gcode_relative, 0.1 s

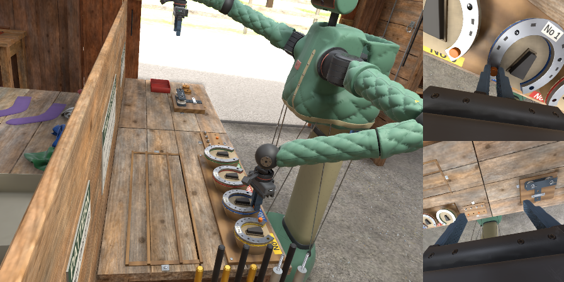R 757 -267 1370, 0 0 -100, 0 -100 0, 110. L 513 604 931, 0 0 -100, 24 -97 0, 13. Base. Camera 976 1531 1664, -24 -86 -44, -97 19 15

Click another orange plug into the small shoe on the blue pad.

T1 G91 G1 X-0.7 Y-0.5 Z0.3
T2 G91 G1 X0.0 Y0.0 Z0.0 A0.0 B0.0 C0.0 S0.3
